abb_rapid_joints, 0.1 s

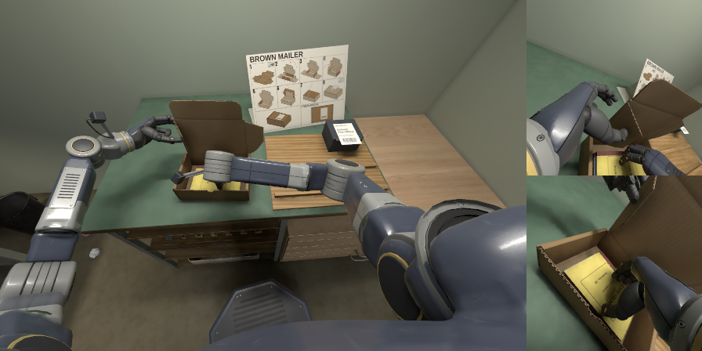R joints 11 56 -80 88 19 -81 68, 515 40 865, 5 2 -100, 99 9 5, 58, tips 15 10 124, 21 83 125, 4 83 125, -12 84 121, -28 86 109. L joints 42 53 -56 62 108 -55 8, 633 126 990, -8 -94 -34, -100 9 0, 59, tips 15 -9 124, 24 -83 125, 6 -83 125, -10 -40 66, -22 -39 60. Torso joints 568. Base. Head -14 54. Camera 101 -17 1419, 56 -14 -81, -25 -97 0
T_ROB_R: MoveAbsJ [10.8,55.9,-80.0,88.3,19.1,-80.9,67.8], vmax, fine, tool0;
T_ROB_R: g_MoveTo 57.7;
T_ROB_R: Set_thumb [15.2,10.3,123.8];
T_ROB_R: Set_index [20.7,82.7,125.5];
T_ROB_R: Set_middle [4.0,83.2,125.3];
T_ROB_R: Set_ring [-12.5,84.0,121.5];
T_ROB_R: Set_little [-27.6,85.8,109.2];
T_ROB_L: MoveAbsJ [41.6,53.2,-56.2,61.7,107.7,-54.6,7.6], vmax, fine, tool0;
T_ROB_L: g_MoveTo 58.9;
T_ROB_L: Set_thumb [15.4,-9.0,124.3];
T_ROB_L: Set_index [23.5,-83.0,125.3];
T_ROB_L: Set_middle [6.1,-82.9,125.3];
T_ROB_L: Set_ring [-10.1,-40.3,66.1];
T_ROB_L: Set_little [-21.6,-38.8,59.6];
Set_torso [567.6];
Set_base [0.0,0.0,0.0];
Set_head [-14.4,54.4];

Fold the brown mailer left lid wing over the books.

T_ROB_R: MoveAbsJ [11.0,54.3,-82.3,87.6,15.9,-79.3,69.6], vmax, fine, tool0;
T_ROB_R: g_MoveTo 58.1;
T_ROB_R: Set_thumb [18.6,9.7,125.5];
T_ROB_R: Set_index [21.2,83.1,125.5];
T_ROB_R: Set_middle [4.0,82.9,125.4];
T_ROB_R: Set_ring [-12.5,83.8,121.4];
T_ROB_R: Set_little [-27.5,85.4,109.6];
T_ROB_L: MoveAbsJ [41.2,53.3,-56.1,61.4,107.8,-54.7,7.4], vmax, fine, tool0;
T_ROB_L: g_MoveTo 49.0;
T_ROB_L: Set_thumb [15.4,-14.7,124.3];
T_ROB_L: Set_index [23.6,-78.0,125.3];
T_ROB_L: Set_middle [6.1,-77.9,125.3];
T_ROB_L: Set_ring [-10.2,-40.3,66.2];
T_ROB_L: Set_little [-21.4,-38.8,59.6];
Set_torso [566.6];
Set_base [0.0,0.1,0.0];
Set_head [-14.2,54.4];
